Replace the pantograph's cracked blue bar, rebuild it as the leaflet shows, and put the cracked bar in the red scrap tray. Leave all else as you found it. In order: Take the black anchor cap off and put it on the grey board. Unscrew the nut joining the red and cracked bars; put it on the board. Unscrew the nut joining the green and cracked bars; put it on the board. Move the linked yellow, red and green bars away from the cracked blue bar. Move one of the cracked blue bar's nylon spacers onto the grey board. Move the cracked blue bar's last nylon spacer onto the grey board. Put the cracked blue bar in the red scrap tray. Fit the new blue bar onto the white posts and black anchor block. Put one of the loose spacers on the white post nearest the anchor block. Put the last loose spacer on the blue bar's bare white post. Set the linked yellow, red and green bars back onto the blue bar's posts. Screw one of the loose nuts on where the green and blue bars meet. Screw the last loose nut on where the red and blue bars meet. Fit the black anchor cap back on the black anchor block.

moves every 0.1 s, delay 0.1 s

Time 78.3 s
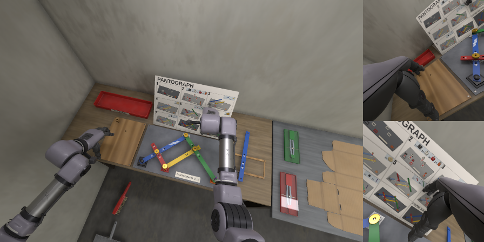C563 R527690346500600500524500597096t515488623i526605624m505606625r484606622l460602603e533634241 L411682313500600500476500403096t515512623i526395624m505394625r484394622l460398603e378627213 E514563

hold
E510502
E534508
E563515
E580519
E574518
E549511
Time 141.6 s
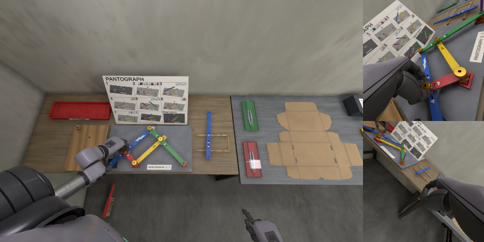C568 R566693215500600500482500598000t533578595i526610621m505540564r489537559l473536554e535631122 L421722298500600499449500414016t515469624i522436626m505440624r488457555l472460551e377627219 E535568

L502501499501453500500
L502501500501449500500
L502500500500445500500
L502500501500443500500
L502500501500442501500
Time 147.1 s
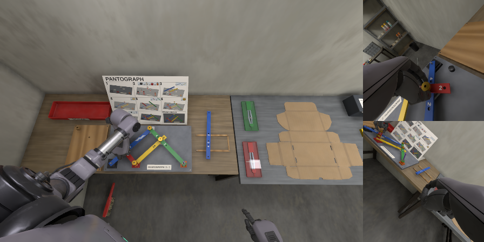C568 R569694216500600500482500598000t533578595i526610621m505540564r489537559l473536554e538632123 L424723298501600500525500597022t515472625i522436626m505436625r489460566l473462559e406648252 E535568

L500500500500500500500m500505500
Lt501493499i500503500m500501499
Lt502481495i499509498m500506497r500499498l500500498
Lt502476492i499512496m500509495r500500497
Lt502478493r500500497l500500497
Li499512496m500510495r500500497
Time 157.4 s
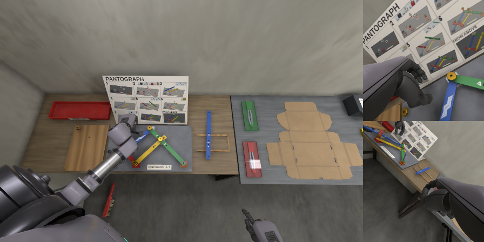C568 R566693215500600500482500598000t533578595i526610621m505540564r489537559l473536554e535631122 L437714328499600499498499400038t515480624i523427626m505427625r489460566l473462559e401645233 E535568

L532500503500547498500
L530500503500544498500
L524500502500535499500
L517500501500524499500
L509501501500513499500
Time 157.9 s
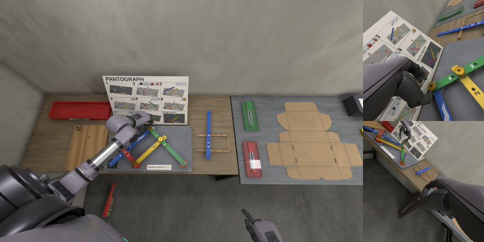C568 R566693215500600500482500598000t533578595i526610621m505540564r489537559l473536554e535631122 L451715329499600500433500426038t515480624i523427626m505427625r489460566l473462559e399645241 E535568

L504501501500506499500
hold
hold
hold
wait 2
L500509500499500500500
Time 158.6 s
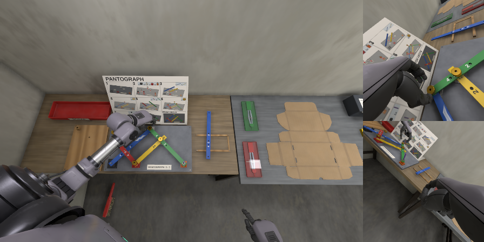C568 R566693215500600500482500598000t533578595i526610621m505540564r489537559l473536554e535631122 L453715329500600501427501432038t515480624i523427626m505427625r489460566l473462559e399645244 E535568

L500517500
L501519500
L501517500
L500511499
L500504500
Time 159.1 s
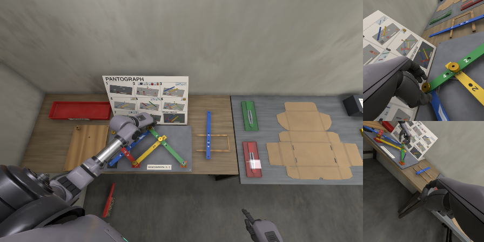C568 R569694216500600500482500598000t533578595i526610621m505540564r489537559l473536554e538632123 L455724330500600499427500432038t515480624i523427626m505427625r489460566l473462559e405648246 E535568

hold
Lt500498500i500503500m500502500
Lt500495500i499506500m500505500
Lt500495500i499506500m500505500
Lt500496500i499506500m500505500
Lt500496500i499506500m500505500
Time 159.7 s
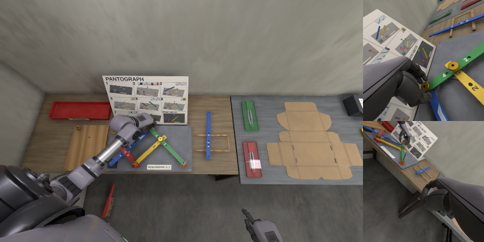C568 R569694216500600500482500598000t533578595i526610621m505540564r489537559l473536554e538632123 L455724330500600500427500432029t515476624i522432626m505431625r489460566l473462559e405648246 E535568

Lt500496500i499506500m500505500
Lt500496500i499507499m500505500
Lt500501500i500501499m500505500
Lt500499500i500503499m500501500
Lt501484496i499510497m500506497r500500499l500500499
Lt503473490i499516495m500511494r500500497l500500497
Lt503472489i499516494m500512494
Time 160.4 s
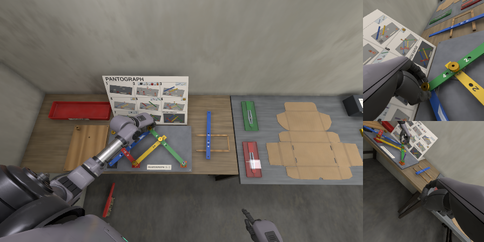C568 R569694216500600500482500598000t533578595i526610621m505540564r489537559l473536554e538632123 L456724330500600500427500432019t515472625i522438626m505438626r489460566l473462559e405648246 E535568

Li499517494m500513494r500500497l500500498
Lr500500497l500500498
Ll500500498
Lr500500497l500500498
hold
Lr500499497l500499498
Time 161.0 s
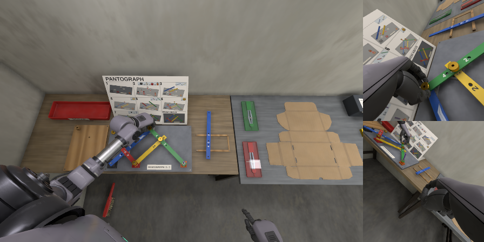C568 R569694216500600500482500598000t533578595i526610621m505540564r489537559l473536554e538632123 L456724330500600500427500432017t515470624i522438626m505438625r489460560l473462554e405648246 E535568

hold
L500500500500498501500
L500500500500489501500r500499498l500499498
L500500500500478500500
L499500500500465500500
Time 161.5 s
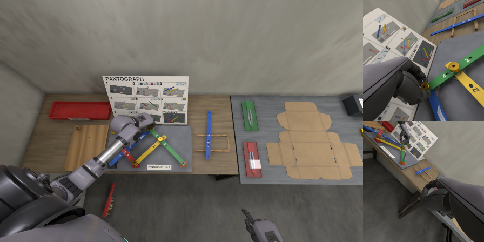C568 R569694216500600500482500598000t533578595i526610621m505540564r489537559l473536554e538632123 L456724330500600500431500428017t515470624i522438626m505438625r488458557l473461552e407648244 E535568

L499500500500455501500t504473490r500499500l500499500
L500500500500447501500t504470488i498519493m500514494l500499500
L500500500500443501500t505466486i498521492m500516493
L499500500500443501500t506463483i498523491m500518492
L500500500500441502500m500518491
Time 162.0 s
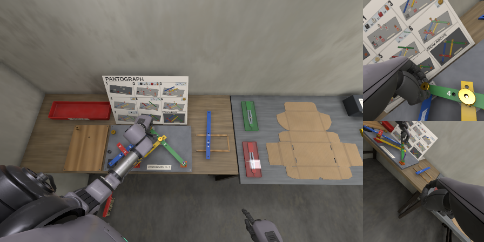C568 R569694216500600500482500598000t533578595i526610621m505540564r489537559l473536554e538632123 L456724330501600499502499400017t514470624i522438626m505438625r488457556l472460551e422652236 E535568

L500500500500442502500
L500500500500443501500
L500500499500443501500
L500500499499441501500
L501500499499443501500
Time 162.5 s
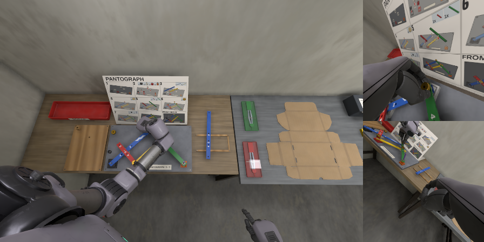C568 R566693215500600500482500598000t533578595i526610621m505540564r489537559l473536554e535631122 L453723330501600501586500450017t514470624i522439626m505439625r488457556l472460551e440653245 E535568

L500499500498443501500
L500499500498443500500
L500499500499444500500
L501499500499451500500
L501499500498464500500t505467486i498519492m500515493
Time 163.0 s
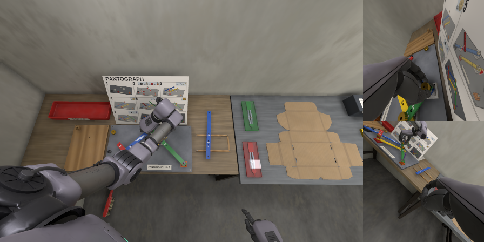C568 R569694216500600500482500598000t533578595i526610621m505540564r489537559l473536554e538632123 L455724330500600501588500547017t514470624i522439626m505439625r488457556l472460551e453648270 E535568

L501499500498478499500t502486496i499508498m500506498
Lt500501500i500499500m500499500
hold
L501500500500501499500
Lt500500499i500500499m500500499
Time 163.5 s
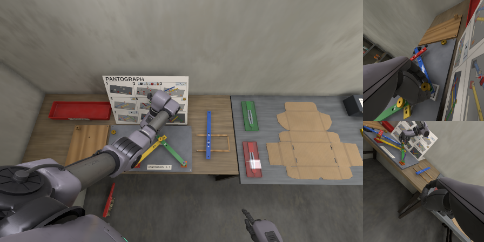C568 R566693215500600500482500598000t533578595i526610621m505540564r489537559l473536554e535631122 L453723329500600499568501574021t514472624i522437626m505437626r488457556l472460551e450644277 E535568

L500500500500502500500t500502500i500499500m500498500
L501500500500510500500t500505500i501494500m500494500r500501502l500501502
L501500500500521500500i501493499m500494500r500501505l500501504
L500501499500536500500t501501500i500496499m500497500r500501505l500501504
L500501498500548500500i500500499r500501505l500501505
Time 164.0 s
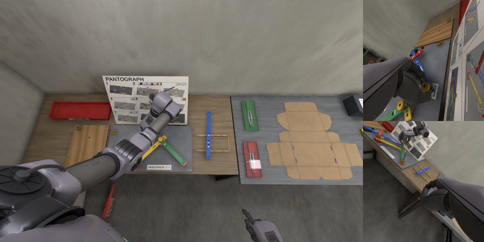C568 R566693215500600500482500598000t533578595i526610621m505540564r489537559l473536554e535631122 L453723330500600500578500563030t514476624i522431626m505431625r488458558l472461553e451645274 E535568

L500501498500555500500m500501500r500501505l500501504
L500500499500559500500t500499500i500501500r500501504l500501504
L499500500500560499500r500501503
L499500500501560499500
L499500499501560499500
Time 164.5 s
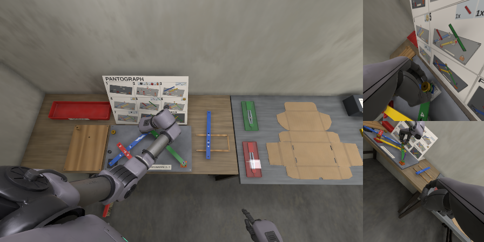C568 R569694216500600500482500598000t533578595i526610621m505540564r489537559l473536554e538632123 L456724330500600498597499474029t515475624i522431625m505431625r489460565l473462559e447653253 E535568

L500501499501560499500
L500500500501559499500
L499500500501560499500
L499500499501559499500
L499500500500557498500
